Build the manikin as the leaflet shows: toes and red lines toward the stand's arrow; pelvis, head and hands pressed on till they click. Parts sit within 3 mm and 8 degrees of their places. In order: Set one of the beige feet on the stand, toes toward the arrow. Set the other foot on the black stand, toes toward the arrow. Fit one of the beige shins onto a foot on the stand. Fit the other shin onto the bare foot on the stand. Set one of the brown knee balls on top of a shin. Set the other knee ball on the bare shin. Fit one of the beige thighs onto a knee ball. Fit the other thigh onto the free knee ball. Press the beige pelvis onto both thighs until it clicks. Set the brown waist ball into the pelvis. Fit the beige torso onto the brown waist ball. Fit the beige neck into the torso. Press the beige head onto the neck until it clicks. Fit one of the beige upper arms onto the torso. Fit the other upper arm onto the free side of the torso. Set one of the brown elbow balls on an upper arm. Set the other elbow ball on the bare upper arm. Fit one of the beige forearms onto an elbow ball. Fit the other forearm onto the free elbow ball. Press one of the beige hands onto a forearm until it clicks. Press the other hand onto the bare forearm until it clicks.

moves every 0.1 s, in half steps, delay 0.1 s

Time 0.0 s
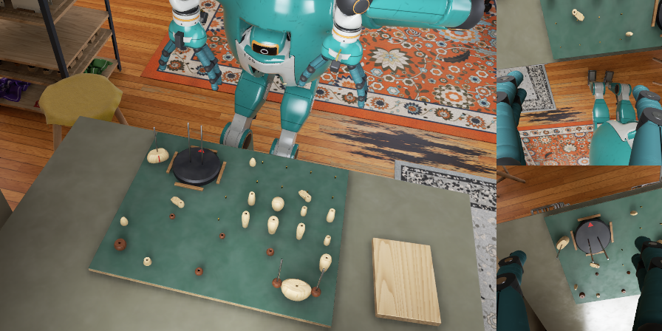C549 R478679480499600500592500461126t500425646i512574647m488574647e432635537 L565676465500600501408500539126t500575645i512426647m488426647e633634490

hold
R500492500e496524488 L500492500e498514487
R501476502498500501500e497552470 L501480502e496530473
R500468500e503558465 L500470500498500501500e489536465
R499472498e512548470 L499472498e485538465
R499490498e511532481 L499488498502500499500e482542469
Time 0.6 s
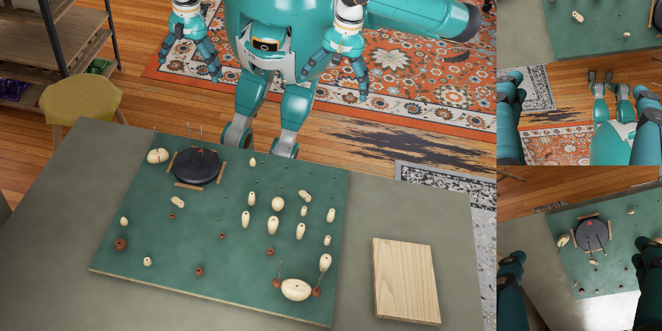C549 R478673480499600499592500461126t500425646i512574647m488574647e432643533 L565671465500600500408500539126t500575645i512426647m488426647e631639485

R499504498 L500502500e485534478
hold
hold
L500498500
hold
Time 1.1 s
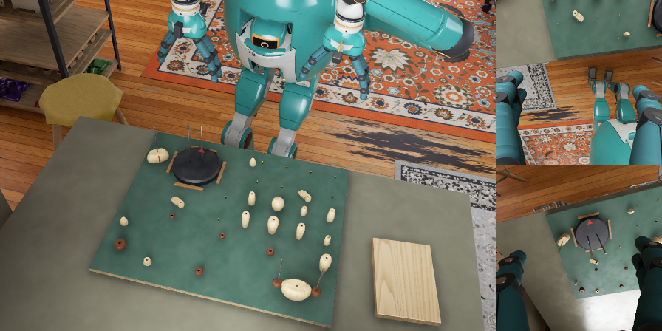C549 R478673480499600499592501461126t500425646i512574647m488574647e433647530 L565670465501600501408500539126t500575645i512426647m488426647e629646481

B505501494
B517502480
B531502463
R496506491502500499500 B544503449
R494506492 B552503440
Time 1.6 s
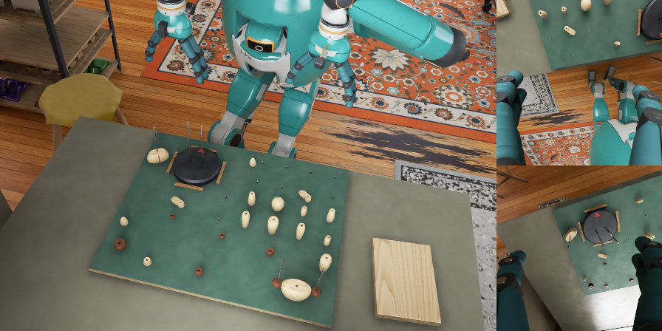C549 R464673476499600499588501452126t500425646i512574647m488574647e424647530 L548670452501600500412500548126t500575645i512426647m488426647e613646461

B555503435
B553503437
B547503444
B537502455
B523501471
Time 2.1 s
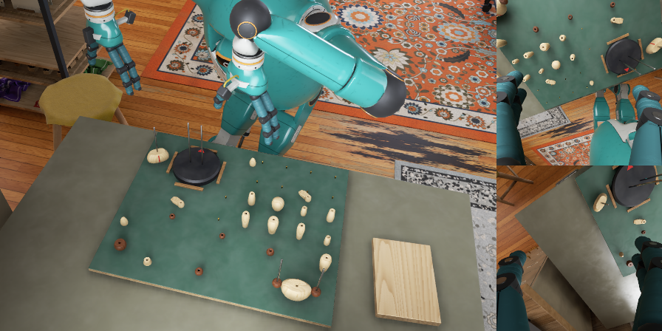C549 R429674470499600500575500434126t500425646i512574647m488574647e403647533 L506671429501600501425501566126t500575645i512426647m488426647e572646424

B509501488
hold
hold
hold
hold
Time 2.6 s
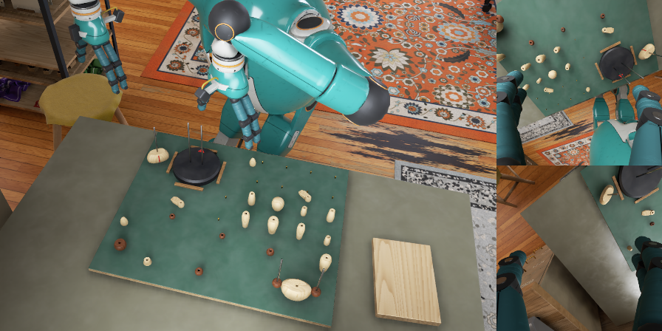C549 R427673471499600500573501432126t500425646i512574647m488574647e401647534 L503670428501600500426500568126t500575645i512426647m488426647e568645421

hold
hold
hold
R504500498500490500500e503490501 L507500505500490500500e512490505
R508498494500478500500e505478502 L517500516500476500500e526480512
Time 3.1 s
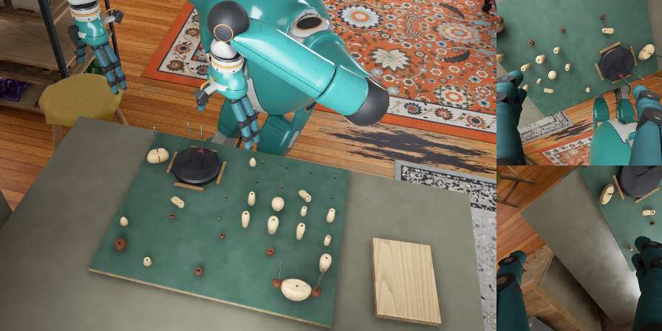C549 R427674471499600500575501434126t500425646i512574647m488574647e401646534 L503670429501600500424501565126t500575645i512426647m488426647e569645421

R517494489500464500500e511468499 L532498538500464500500e544468521
R525494483500452500500e517462494 L545498560500454500500e550470524
R531492478500444500500e524454490 L553496576500446500500
R535492476500438500500e528454488 L560498584500440500500
R535492476499436498500e530456488 L564498584501436502500
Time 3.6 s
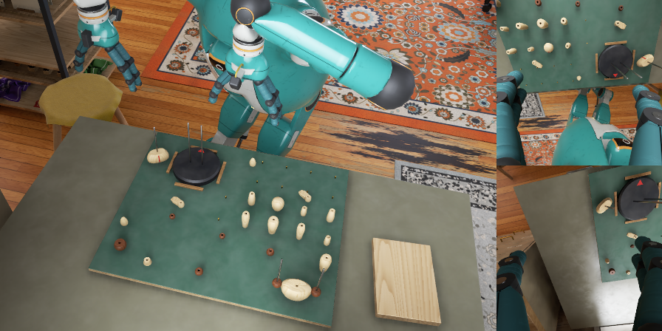C549 R434672466499600500597501476126t500425646i512574647m488574647e406636532 L516670445501600499403501525126t500575645i512426647m488426647e583638427

R533492477499434498500e530466483 L569496580501432502500
R533490477500434500500e529484477 L573496566502432499500
R533494477500434500500e526498471 L577498551502432499500
R534494474500434500500 L580498527503432501500
R533494477498434501500 L580496500503432501500
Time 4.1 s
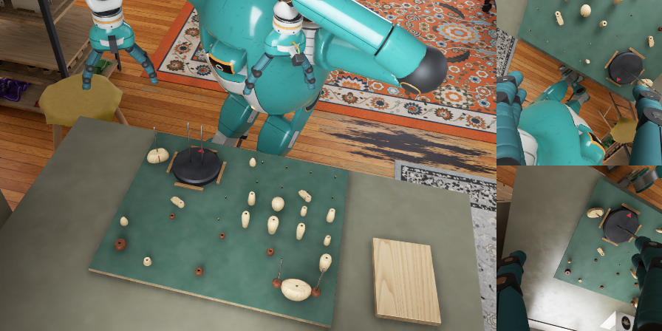C549 R443669459500600500593500538126t500425646i512574647m488574647e414631525 L536669461500600499408499461126t500575645i512426647m488426647e603637440

R535496476500434500500e530494479 L579496474502432499500
R535496476499436498500e532484480 L574496452502434499500e577516592
R531498478499442498500e529494481 L566498431500434500500e560504591
R524502481500450500500e523504480 L563498420499434498500
R516508488500462500500e512510488 L559500413499436498500
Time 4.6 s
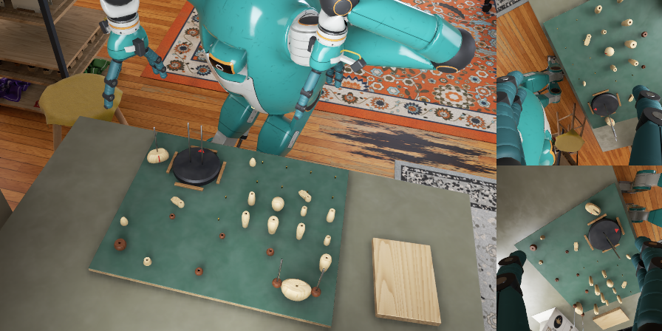C549 R452669453500600501557500582126t500425646i512574647m488574647e422631519 L556668447500600501450501414126t500575645i512426647m488426647e622641463

R510508493498474501500e505504493 L555502408500438500500
R503506496500488500500 L550504417498444501500
R500500500500496500500 L543504430497452499500
L531506454497462499500
L515508477497474499500
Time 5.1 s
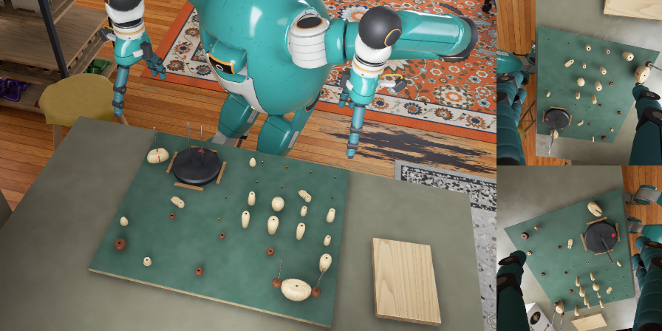C549 R453670452500600500546500589126t500425646i512574647m488574647e423631518 L569669427499600501498501400126t500575645i512426647m488426647e624638469

R500500500 L506504490497486499500
hold
hold
hold
hold
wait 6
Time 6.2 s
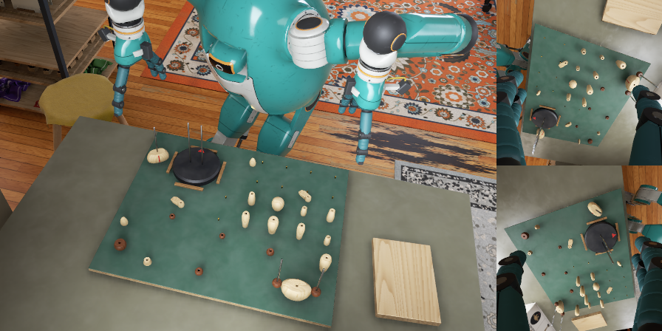C549 R453670452500600500547500588126t500425646i512574647m488574647e423631518 L570670426500600500504500400126t500575645i512426647m488426647e624638470

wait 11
L486502498502504499500
L466504495502508499500
L445506492500512500500
L430508490500514500500e469502437
L414510489500518500500e456506421
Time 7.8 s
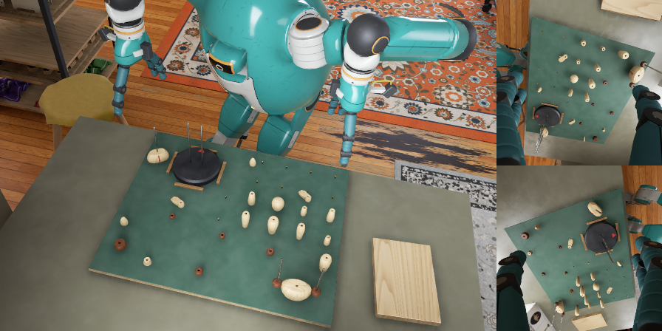C549 R453670452500600500547500588126t500425646i512574647m488574647e423631518 L561671424500600500497500400126t500575645i512426647m488426647e621637464

L403512485500520500500
L401514484500522500500
L400518487500522500500
L400520487500522500500
L402524486500522500500
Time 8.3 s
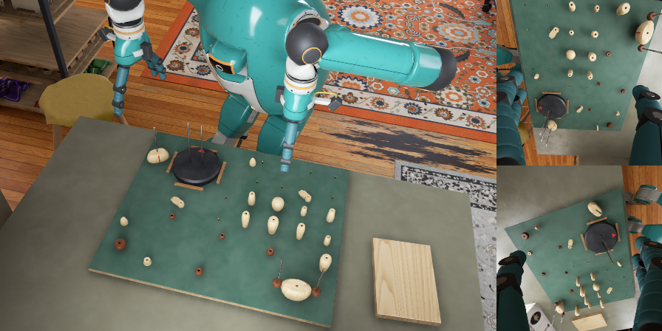C549 R453670452500600500547500588126t500425646i512574647m488574647e423631518 L531676420501600500475501403126t500575645i512426647m488426647e600640436

L416530488501518502500
L433534491501516502500
L459534494498512501500
L479530497498508501500
L491518500
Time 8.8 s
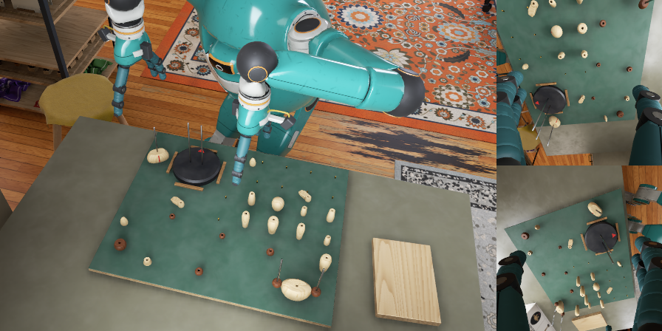C549 R453670452500600500547500588126t500425646i512574647m488574647e423631518 L516684418501600500462501408126t500575645i512426647m488426647e586645427

hold
hold
hold
B499502500
B495507500
B491513500
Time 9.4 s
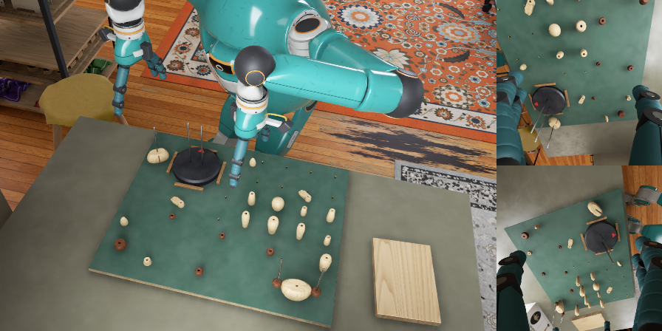C549 R454670452500600500547500588126t500425646i512574647m488574647e424631517 L516685418501600500462501408126t500575645i512426647m488426647e588645427

B486520500
B483526500
B480530499
B479532499
B479532500
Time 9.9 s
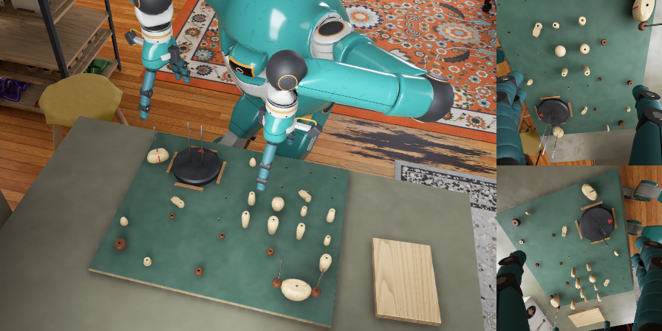C549 R471670449500600500547500588126t500425646i512574647m488574647e441631515 L534685415501600500462501408126t500575645i512426647m488426647e605645424

B480531500
B482528500
B485523500
B489517500
B493511499
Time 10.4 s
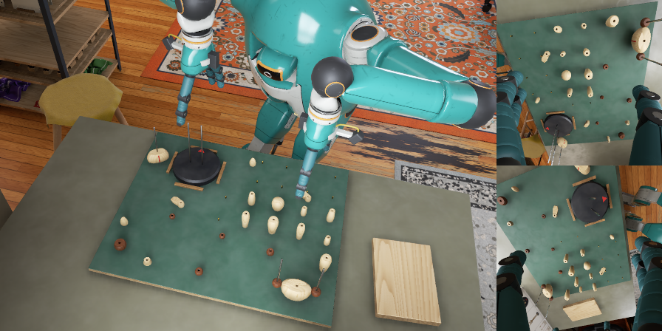C549 R489670446500600500547500588126t500425646i512574647m488574647e458631512 L551685412501600500462501408126t500575645i512426647m488426647e622645421

hold
hold
R498502501t500501500i500499500m500499500 L496498500t500499500i500501500m500501500 B500500500
R511510499499504498500t500509500i500491500m500491500 L493490495t500491500i500509500m500509500
R528518497497506499500t500512500i500488500m500488500 L491482487t500488500i500512500m500512500
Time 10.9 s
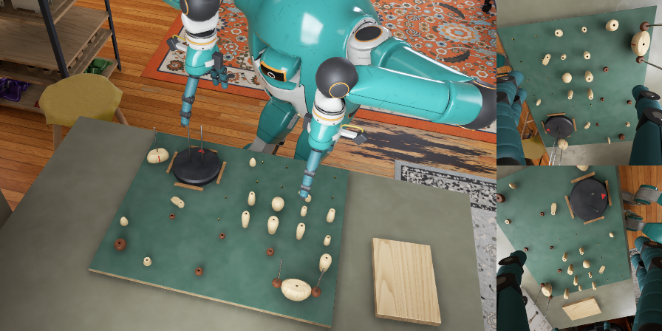C549 R490671446500600500548500588125t500428646i512570647m488570647e459632512 L551684412501600500461501408125t500572646i512429647m488429647e622645420

R541532497497508499500t500511499i500489499m500489499 L482470478t500489500i500511500m500511500
R550544498496510497500t500508499i500490499m500490499 L475460472t500492500i500511500m500511500
R563554496496512496500t500506500i500489500m500489500 L470454466t500494500i500511500m500511500
R573560495496512496500t500506500i500488500m500488500 L465450461t500494500i500511500m500511500e444486485
R576562496496514496500t500506500i500487499m500487499 L466454463t500494500i500511500m500511500e449478492
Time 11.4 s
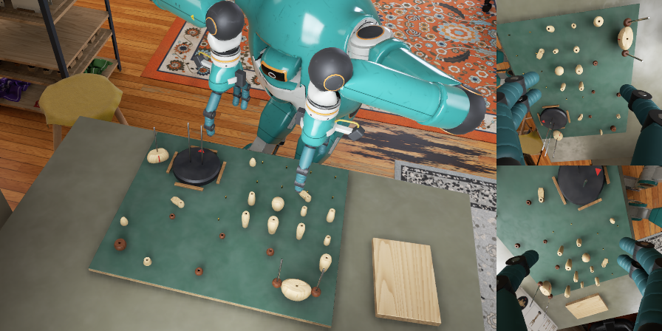C549 R506684445502600496556502583092t500443646i512552647m488552647e462637508 L544673404501600501461501408092t500557646i512448647m488448647e610644416

R576564496495514494500t500507500i500488494m500488494 L471462469t500493500i500511496m500511496e458476496
R576564496495514494500t500508500i500487488m500487488e525522479 L479478475t500492499i500511491m500511491e470480499
R576564496495514494500t500509499i500488486m500488486 L484492481t500492500i500513485m500513485
R575564494495514494500t500509495i500489490m500489490 L493498490t500491496i500511488m500511488
R573566495495514494500t500509491i500490495m500490495 Lt500491493i500510493m500510493
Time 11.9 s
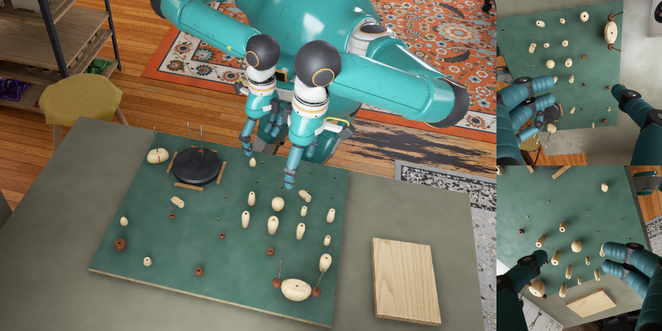C549 R527702443506599490567503574058t500455644i512531632m488531632e469645501 L538668397501600501461501408060t500546645i512468633m488468633e603640416

R572566496495516494500t500510489i500491499m500491499 Lt500491489i500510497m500510497
R572566496496514493500t500512489i500495500m500495500 Lt500488487i500506499m500506499
R570568497496514493500t500510493i500495500m500495500e543532479 Lt500490491i500505500m500505500
R565570497495514494500t500507496i500496500m500496500e542532481 Lt500492495i500504500m500504500
R554564496496512496500t500505499e536534487 Lt500494499
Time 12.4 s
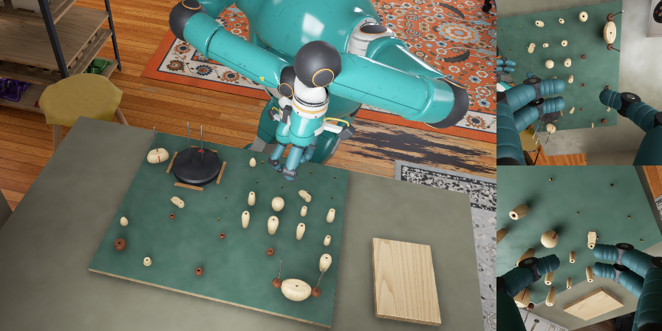C549 R546720441510598485577502564032t500472630i512521631m488521631e481654494 L538668397501600500461501408034t500529630i512478631m488478631e603640416

R543558497497510495500t500505500i500498500m500498500e530534489 Lt500495500
R528546497497508495500t500504500e519526493 Li500500499m500500499
R514536502t500506498i500497498m500497498 Lt500495499i500502499m500502499
R504518500499502498500t500501500i500499500m500499500 Lt500497500i500501500m500501500
Rt500504499i500496499m500496499 Lt500498499i500502500m500502500
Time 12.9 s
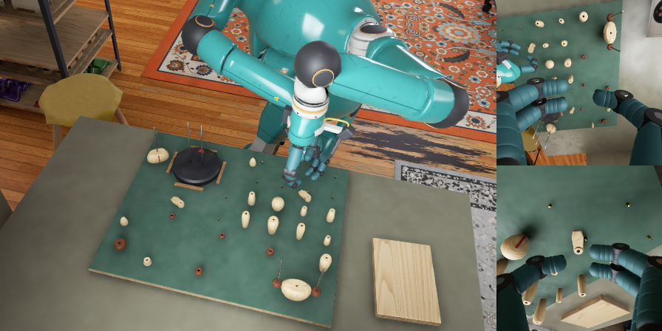C549 R553732441512598483581500559022t500478629i512518630m488518630e486661493 L538668397501600500461501408024t500522629i512480630m488480630e603640416

R500500500t500502501i500501501m500501501 Lt500496498i500504499m500504499
Lt500499500i500499500m500499500
Rt500498501i500504501m500504501 Li500498501m500498501
R500498500498496501500t500498500i500503500m500503500
R499494498498490501500
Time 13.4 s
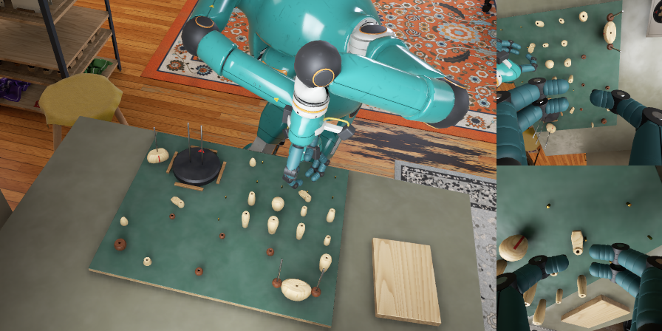C549 R554732441512598482580501560024t500479630i512520631m488520631e486661493 L538668397501600500461501408023t500521629i512480630m488480630e603640416

R499492498501486502500
R497492499501482502500
R499496498500480500500
R499502498500482500500
R499506498500484500500
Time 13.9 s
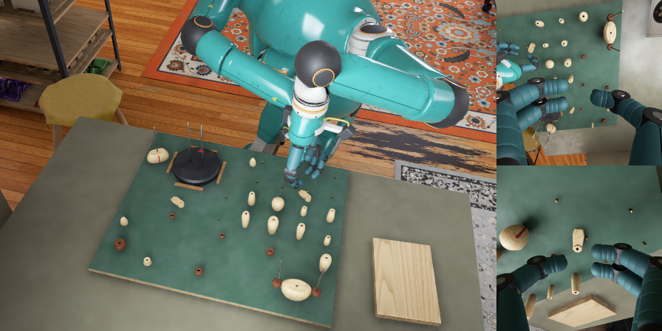C549 R553731440514598485569501572025t500478629i512520631m488520631e485661493 L538668397501600500461501408023t500521629i512480631m488480631e603640416

R500508500500490500500
R500506500500494500500
hold
hold
R502510499
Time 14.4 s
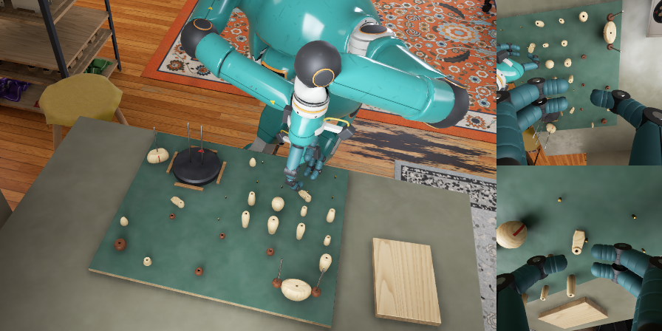C549 R553732440515598486565501576025t500478629i512520631m488520631e485663493 L538668397501600500461501408023t500521629i512480631m488480631e603640416

R503522496501502502500
R504532496
R506536495
R506536495
R504532496e511512499
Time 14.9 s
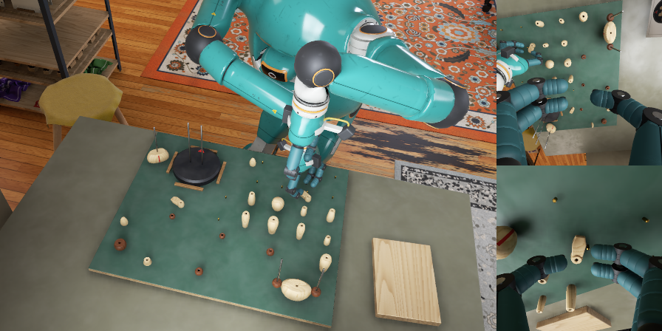C549 R554740439514598486566501575025t500478629i512521631m488521631e488668492 L538668397501600500461501408023t500521629i512480631m488480631e603640416

R503524496
R504516498
R502510499
hold
hold
Rt500506500i500496501m500495500
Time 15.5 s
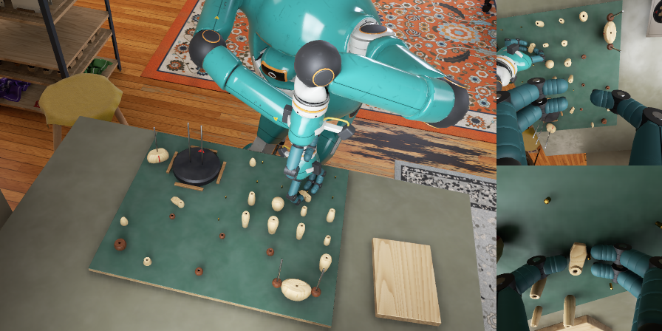C549 R555744439514598486566501575025t500478629i512520630m488521631e490669492 L538668398501600500461501408023t500521629i512480631m488480631e603640416

hold
Rt500505500i500496501m500495500
Rt500503500i500496501m500495500
Rt500498500i500495500m500495500
Ri500498500m500495500
